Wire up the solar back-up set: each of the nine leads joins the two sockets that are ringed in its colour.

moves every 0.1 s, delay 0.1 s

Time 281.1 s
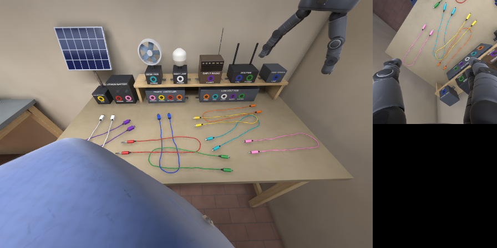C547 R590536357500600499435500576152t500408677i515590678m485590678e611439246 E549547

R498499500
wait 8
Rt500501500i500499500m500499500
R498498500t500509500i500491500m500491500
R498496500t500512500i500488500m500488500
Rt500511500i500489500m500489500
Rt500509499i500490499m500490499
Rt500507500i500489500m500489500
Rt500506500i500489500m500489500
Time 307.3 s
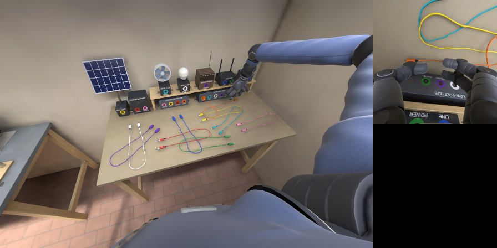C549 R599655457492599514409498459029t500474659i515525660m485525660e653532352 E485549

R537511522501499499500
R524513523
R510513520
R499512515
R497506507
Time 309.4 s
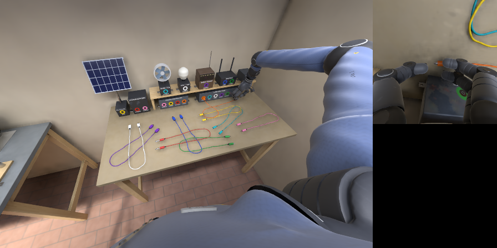C549 R619671475492599514410499457029t500474659i515525660m485525660e643543361 E485549

R500506498
R500502497
R501499495
R503499491
R505498488
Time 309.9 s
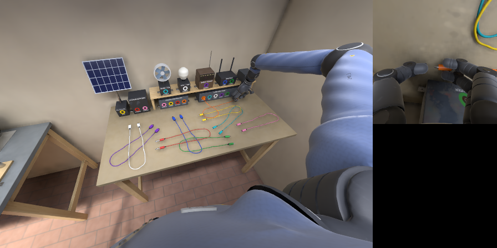C549 R619674475492599515410499457029t500474659i515525660m485525660e644545361 E485549

R506498484
R507498481e511499491
R509498479
R510499478
R510499476
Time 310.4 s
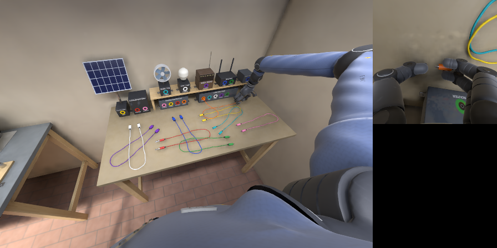C549 R623675468493599515409500457029t500474659i515525660m485525660e651544354 E485549

R511499476
R510499476
R510498477m500500501
R509498479
R508499481e507499491
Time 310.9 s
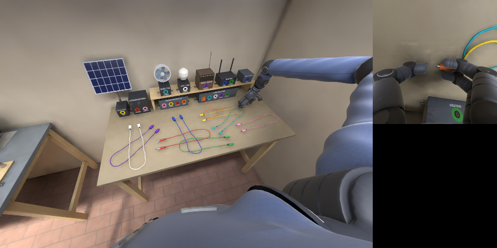C549 R629676456492599515409500458029t500474659i515525660m485525660e662545344 E485549

R506499484e506498493
R506498486e506502493
R504499490m500501501
R502499493
Rm500501500
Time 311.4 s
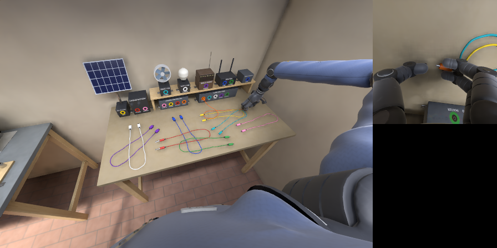C549 R633676447492599515409499457029t500474659i515525660m485525660e667544338 E485549

hold
R499498499
hold
Ri500500501
hold
